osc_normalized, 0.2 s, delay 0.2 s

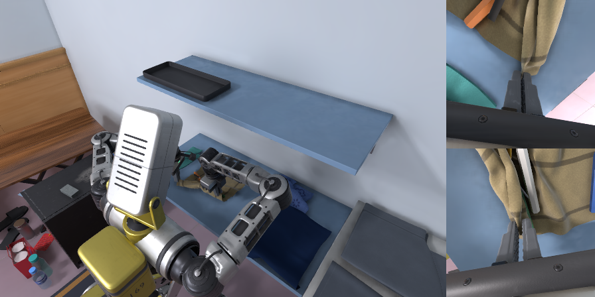R 395 40 39, 15 0 -99, 99 -1 15, 8. L 351 245 23, 0 0 -100, -93 -37 0, 2. Base. Camera -152 -477 873, 59 51 -63, 64 -76 -3

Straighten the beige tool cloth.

[-0.067, -0.027, 0.027, -0.012, 0.048, 0.002, 0.86, -0.036, -0.020, 0.028, 0.001, -0.001, -0.076, 0.91, 0.000, 0.000, 0.000]
